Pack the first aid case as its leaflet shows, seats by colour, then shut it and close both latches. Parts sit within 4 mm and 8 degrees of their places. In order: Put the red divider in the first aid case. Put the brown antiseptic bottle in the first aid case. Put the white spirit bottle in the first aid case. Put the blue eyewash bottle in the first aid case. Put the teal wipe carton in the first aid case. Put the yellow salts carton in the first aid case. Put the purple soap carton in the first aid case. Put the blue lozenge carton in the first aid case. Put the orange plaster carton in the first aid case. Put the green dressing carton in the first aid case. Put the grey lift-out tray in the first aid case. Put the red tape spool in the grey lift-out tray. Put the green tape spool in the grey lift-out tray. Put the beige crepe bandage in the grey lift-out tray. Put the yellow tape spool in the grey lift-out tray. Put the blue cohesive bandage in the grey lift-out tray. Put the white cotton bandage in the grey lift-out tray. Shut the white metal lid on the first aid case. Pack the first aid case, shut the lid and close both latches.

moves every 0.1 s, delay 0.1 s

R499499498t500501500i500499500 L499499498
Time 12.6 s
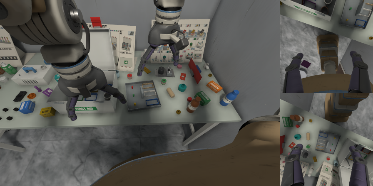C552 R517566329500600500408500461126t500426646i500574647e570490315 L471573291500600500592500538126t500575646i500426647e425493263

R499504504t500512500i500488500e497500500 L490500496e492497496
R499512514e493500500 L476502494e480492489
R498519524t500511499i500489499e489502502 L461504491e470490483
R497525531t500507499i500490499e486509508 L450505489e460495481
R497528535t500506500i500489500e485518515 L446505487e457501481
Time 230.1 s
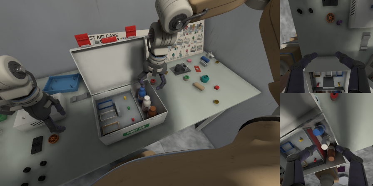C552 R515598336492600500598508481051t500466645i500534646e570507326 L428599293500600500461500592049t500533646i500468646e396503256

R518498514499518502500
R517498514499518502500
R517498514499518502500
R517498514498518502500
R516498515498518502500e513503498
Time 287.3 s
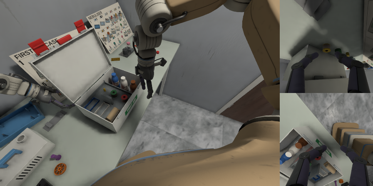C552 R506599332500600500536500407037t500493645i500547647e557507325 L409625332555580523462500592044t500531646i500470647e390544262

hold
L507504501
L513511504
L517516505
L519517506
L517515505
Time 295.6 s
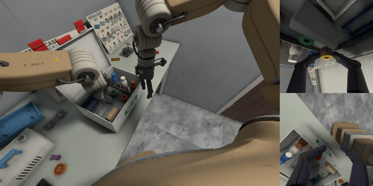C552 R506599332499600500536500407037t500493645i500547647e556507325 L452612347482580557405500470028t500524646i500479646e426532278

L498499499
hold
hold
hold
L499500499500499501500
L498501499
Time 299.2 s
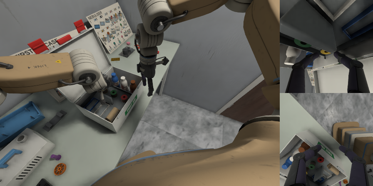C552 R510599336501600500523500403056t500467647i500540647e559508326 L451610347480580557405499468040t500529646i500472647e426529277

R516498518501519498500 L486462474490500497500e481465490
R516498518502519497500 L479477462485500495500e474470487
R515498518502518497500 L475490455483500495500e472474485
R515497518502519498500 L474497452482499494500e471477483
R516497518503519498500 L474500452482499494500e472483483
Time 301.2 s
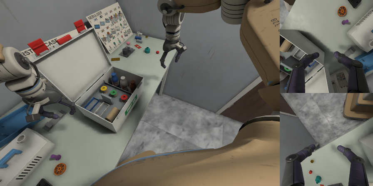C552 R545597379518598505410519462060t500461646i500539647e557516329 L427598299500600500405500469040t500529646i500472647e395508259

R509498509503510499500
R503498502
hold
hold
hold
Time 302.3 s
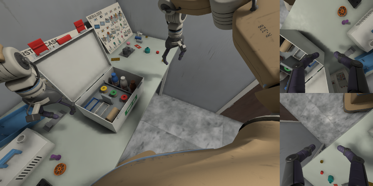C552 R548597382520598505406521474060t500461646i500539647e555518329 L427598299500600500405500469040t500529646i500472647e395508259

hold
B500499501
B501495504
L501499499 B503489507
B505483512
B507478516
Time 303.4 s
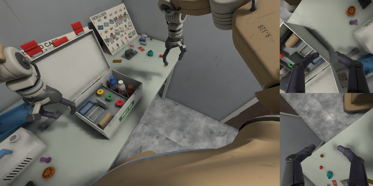C552 R548597382520598505406521474060t500461646i500539647e556518332 L427599299500600500405500469040t500529646i500472647e398509260

B516448538
B518443541
B520440543
B521437545
B522435546
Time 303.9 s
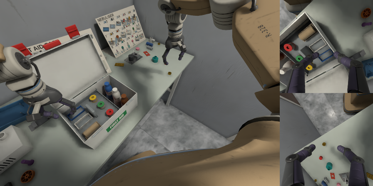C552 R548597382520598505406521474060t500461646i500539647e556518332 L427598299500600500405500469040t500529646i500472647e398509260

B523432549
R501499498 B523431550
B524429551
B523430550
B524429551
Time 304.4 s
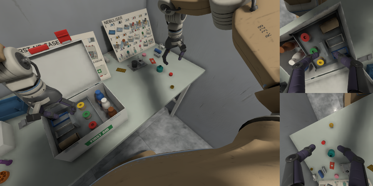C552 R548597382520598505406521474060t500461646i500539647e556518333 L427598299500600500405500469040t500529646i500472647e398509260

B524430551
B524430551
L499499498 B524429551
B523431550
B521435547
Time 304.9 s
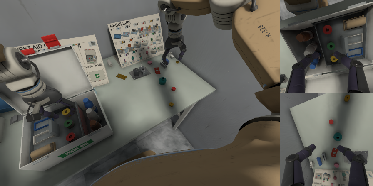C552 R548597382520598505406521474060t500461646i500539647e556518332 L427598299500600500405500469040t500529646i500472647e398509259

B521437546
B520439544
B518443541
B517446538
B516452534
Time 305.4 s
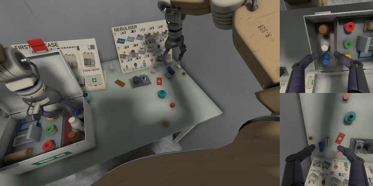C552 R548597382520598505406521474060t500461646i500539647e556518331 L427598299500600500405500469040t500529646i500472647e397509259

B515455532
B512461528
B511465525
B509470521
B507476517
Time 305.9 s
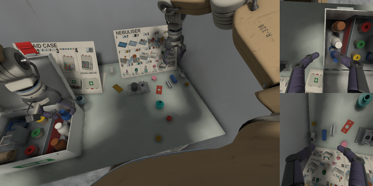C552 R548597382520598505406521474060t500461646i500539647e555518330 L427598299500600500405500469040t500529646i500472647e396508259

B506482514
B504488509
hold
hold
hold
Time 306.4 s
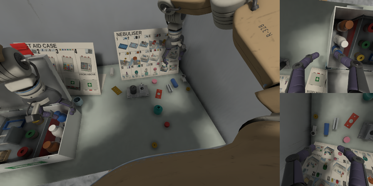C552 R548597382520598505406521474060t500461646i500539647e555518329 L426598298500600500405500469040t500529646i500472647e395508258

hold
hold
hold
hold
R501499496
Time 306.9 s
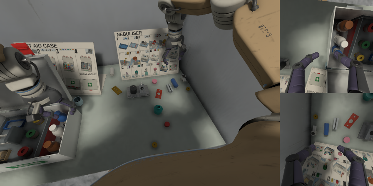C552 R548597382520598505406521474060t500461646i500539647e555518329 L427598299500600500405500469040t500529646i500472647e395509259

R507503490
R513510484500501500500
R513522485
R508533490500501500500
R503541494500501500500
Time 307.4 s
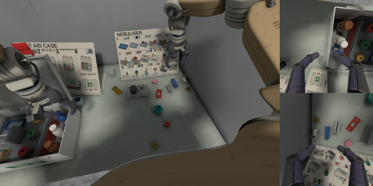C552 R552604378520598505406521474060t500461646i500539647e565520331 L427598299500600500405500469040t500529646i500472647e395509259

R501543497500502500500
R500538498
R500532498
R500518497
hold
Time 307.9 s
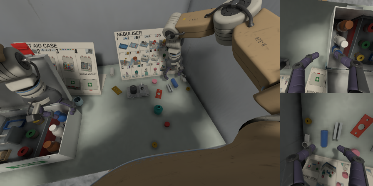C552 R553624377521598504405521476060t500461646i500539647e564532332 L427598299500600500405500469040t500529646i500472647e395509259

hold
hold
hold
hold
R500498499
R500497500
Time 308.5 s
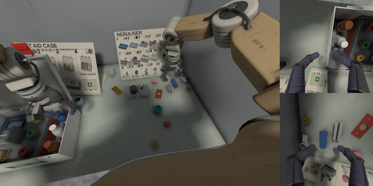C552 R553625377520598505405521476060t500461646i500539647e565532332 L427598299500600500405500469040t500529646i500472647e395509259

hold
hold
hold
Rt500489500i500488500
Ri500491502
Rt500489499i500491501
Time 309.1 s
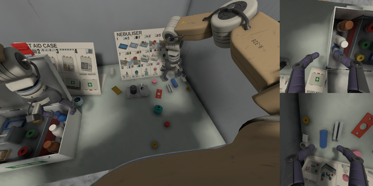C552 R553624378520598505405521476061t500453646i500532647e564532332 L427598299500600500405500469040t500529646i500472647e395509259

Rt500492500i500490501
Rt500494500i500489500
Rt500496500i500488499
Rt500496500i500488498
Ri500488498
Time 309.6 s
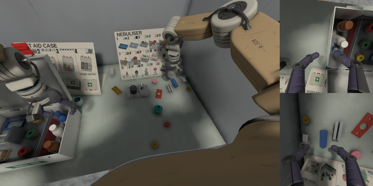C552 R553624378520598505405521476056t500444646i500517648e564532332 L427598299500600500405500469040t500529646i500472647e395509259

Ri500489498
hold
hold
hold
R500508498501501500500
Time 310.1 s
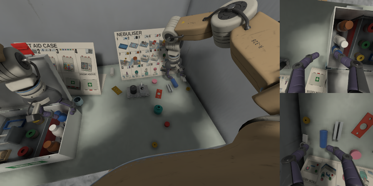C552 R553624378520598505405521476047t500442646i500507646e564532332 L427598299500600500405500469040t500529646i500472647e395509259

R500517498
R500521498500501500500
R500520498
R499517498
R500513498
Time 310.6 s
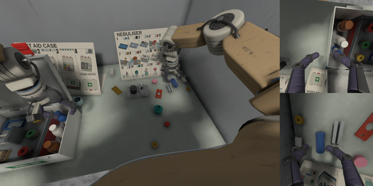C552 R553635377520598504405521478047t500442646i500506646e562540332 L427598299500600500405500469040t500529646i500472647e395509259

R500507498
hold
hold
hold
Rt500510501i500491495
hold
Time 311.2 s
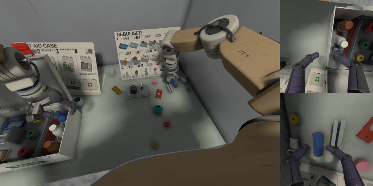C552 R553637378520598505405521478044t500444646i500505645e561541332 L427598299500600500405500469040t500529646i500472647e395509259

Rt500509500i500492495
Rt500505499i500495495
Rt500503499i500496496
Ri500497496
Rt500502500i500496495
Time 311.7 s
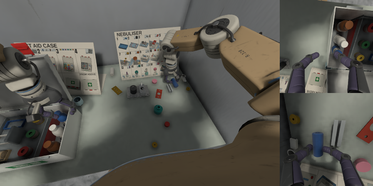C552 R553637378520598505405521478025t500454646i500496638e561541332 L427598299500600500405500469040t500529646i500472647e395509259

Rt500503500i500496495
Rt500504500i500495495
Rt500506500i500494494
Rt500507500i500493494
Rt500508500i500493494
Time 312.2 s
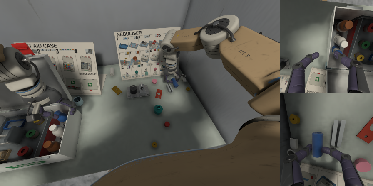C552 R553637378520598505405521478023t500454646i500494634e561541332 L427598299500600500405500469040t500529646i500472647e395509259

R501496498
R500483498
R499468498
R499458498500497501500
R500455497499492501500
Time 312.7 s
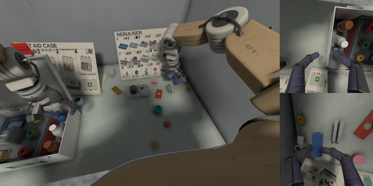C552 R552626378520598505405520476023t500454646i500493633e565534332 L427598299500600500405500469040t500529646i500472647e395508259

R501457497498487500500
R500461498498484500500
R500463498499482501500
R500463497499482501500
R500464496498482500500
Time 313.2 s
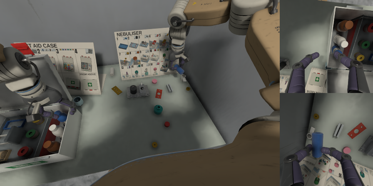C552 R552606378516598509416518449023t500454646i500493633e571519330 L427598299500600500405500469040t500529646i500472647e395509259

R498465495498482500500
R493467491499482500500
R486471486500482500500e500479492
R480479481499482500500e497480492
R477488477499482500500e495485494
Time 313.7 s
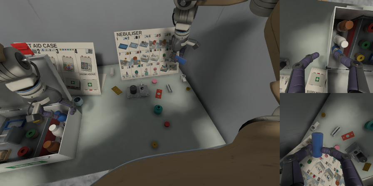C552 R547591373512598512437518424023t500454646i500493633e574508326 L427598299500600500405500469040t500529646i500472647e395509259

R474494475499481500500
R474497475500482500500
R473498475500482500500
R474499475500482500500
R474499475500482499500
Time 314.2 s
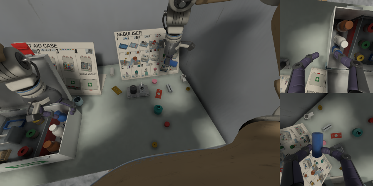C552 R533589360508598516467518407023t500454646i500493633e572504324 L427598299500600500405500469040t500529646i500472647e395509259

R473498474500482499500
R473499475500481499500
R474500475500481499500
R475503475501482499500
R477507477501482499500e482498499
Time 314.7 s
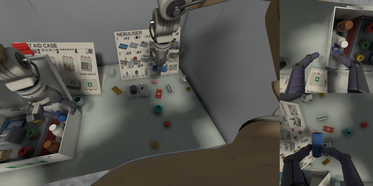C552 R519590348505598520501520402023t500454646i500493633e565502323 L427598299500600500405500469040t500529646i500472647e396509259

R483515484501483499500
R491521490501484499500
R497515495500490500500
hold
hold
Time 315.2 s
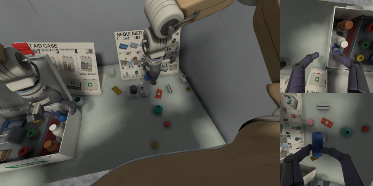C552 R514598343501598522522521405022t500454646i500493633e561504324 L427599299500600500405500469040t500529646i500472647e396509259

hold
hold
B500503500
B500509500
B500516499
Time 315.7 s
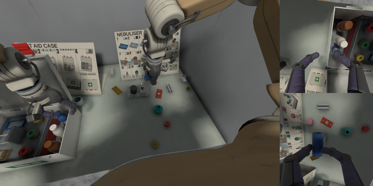C552 R514598343501598521522521405022t500454646i500493633e560504324 L426598299500600500405500469040t500529646i500472647e395509259

B500523499
B500530499
B500536499
B500542499
B501547499
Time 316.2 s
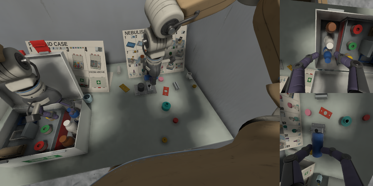C552 R514598343501598521522521405022t500454646i500493633e560504324 L426599299500600500405500469040t500529646i500472647e395509259

B501553499
B500558499
B500562499
B500567498
B501569498
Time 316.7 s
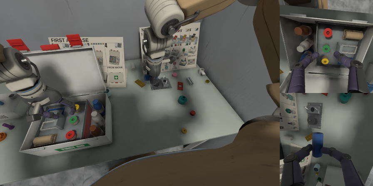C552 R514598343501598521522521405022t500454646i500493633e561504324 L427599299500600500405500469040t500529646i500472647e395509259

B501572498
B500572498
B500573498
B500576498
B500575499
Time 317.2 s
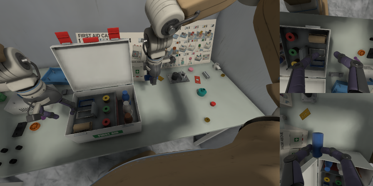C552 R514598343501598521522521405022t500454646i500493633e561504324 L427598299500600500405500469040t500529646i500472647e395509259

B501573499
B501572498
B500570498
B500568498
B500564498
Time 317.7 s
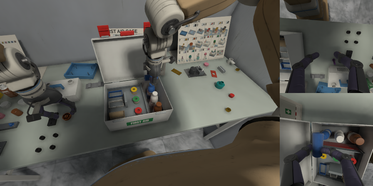C552 R514598343501598521522521405022t500454646i500493633e561504324 L427599299500600500405500469040t500529646i500472647e396509259

B500559499
B501556499
B501552499
B500545499
B500540499
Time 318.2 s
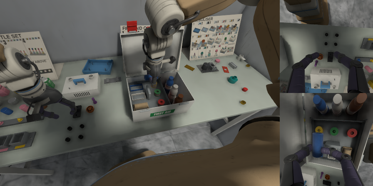C552 R514598343501598521522521405022t500454646i500493633e562504325 L427599299500600500405500469040t500529646i500472647e396509259

B500534499
B500527499
B500521499
B500513500
B500506500
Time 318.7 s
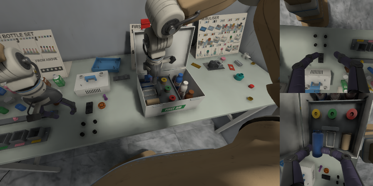C552 R515598343501598522522521405022t500454646i500493633e562504325 L427599299500600500405500469040t500529646i500472647e396509260

hold
hold
hold
hold
R496498510
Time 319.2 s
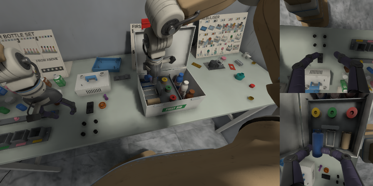C552 R514598343501598521522521405022t500454646i500493633e561504324 L427599299500600500405500469040t500529646i500472647e396509259

R493501520
R493515519500501499500
R496530511
R498534506501500500500
R500528503
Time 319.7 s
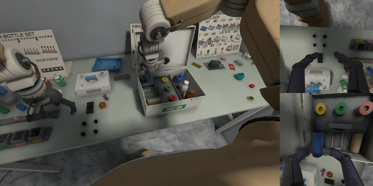C552 R512608351503598521521520404022t500454646i500493633e556512327 L427599299500600500405500469040t500529646i500472647e396509259

R500523503
R500517503
R499508502
R500502500
hold
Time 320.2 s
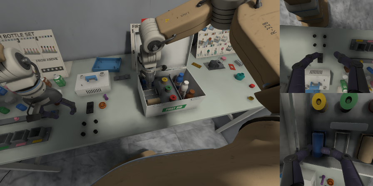C552 R511616353502598521522521405022t500454646i500493633e554518329 L427599299500600500405500469040t500529646i500472647e396509259

hold
R500499499
R500500499
R500501499
R500502499
R500504499
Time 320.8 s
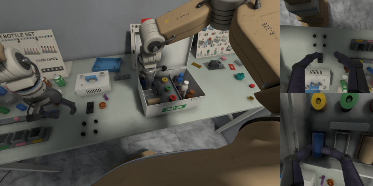C552 R511617353502598522521521405022t500454646i500493633e554519329 L427599299500600500405500469040t500529646i500472647e396509259

R500504499
R501503499
R501502499
hold
hold
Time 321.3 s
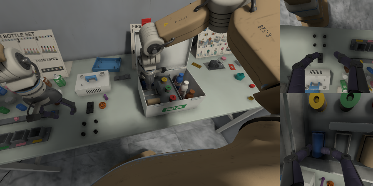C552 R511619353502598522522521405022t500454646i500493632e554520330 L427599299500600500405500469040t500529646i500472647e396509259

R500499498
hold
R500499499500500501500t500495500i500506506
Rt500492500i500511508
Rt500490499i500514508
Rt500497500i500509506
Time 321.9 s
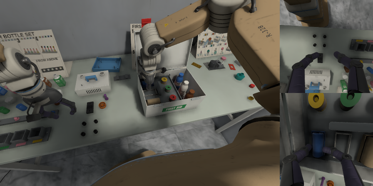C552 R511619353501598522521521405037t500447646i500501639e554520330 L427599299500600500405500469040t500529646i500472647e396509259

Rt500503500i500503504
Rt500509500
Rt500505500i500500503
hold
Rt500499500i500501502
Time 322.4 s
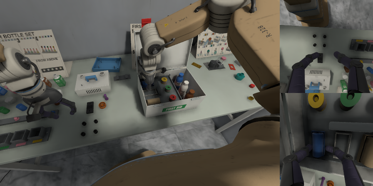C552 R511619353501598522521521405036t500452646i500505645e554520330 L427599299500600500405500469040t500529646i500472647e396509259

Ri500501502
Ri500502503
R501499498i500503503
hold
R501497499i500504500
R500485499i500505499
R500470499i500505499e502479494
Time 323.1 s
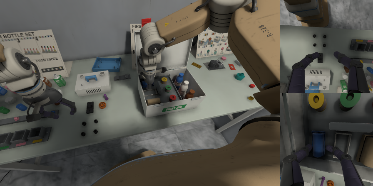C552 R511617353501598521521521405039t500452646i500508646e555519329 L427599299500600500405500469040t500529646i500472647e396509259

R502458499500499500500i500500499
R505455499501497499500i500497500
R508462500502492498500
R510474500503487497500
R512480501504484497500
